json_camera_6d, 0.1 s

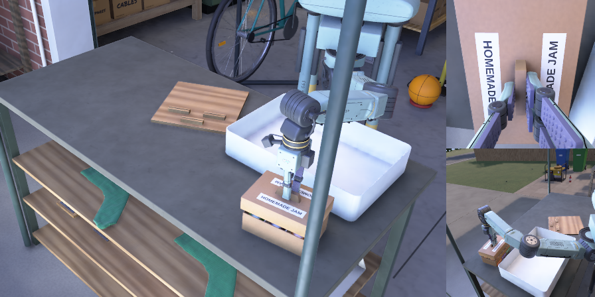R 168 107 1271, -2 81 59, 55 -48 69, 11. Base. Camera 957, 3 -81 -58
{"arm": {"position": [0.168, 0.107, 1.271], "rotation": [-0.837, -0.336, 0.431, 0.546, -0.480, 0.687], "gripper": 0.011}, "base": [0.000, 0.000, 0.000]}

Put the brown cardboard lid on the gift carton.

{"arm": {"position": [0.168, 0.118, 1.278], "rotation": [-0.838, -0.337, 0.430, 0.546, -0.480, 0.687], "gripper": 0.008}, "base": [0.000, 0.000, 0.000]}
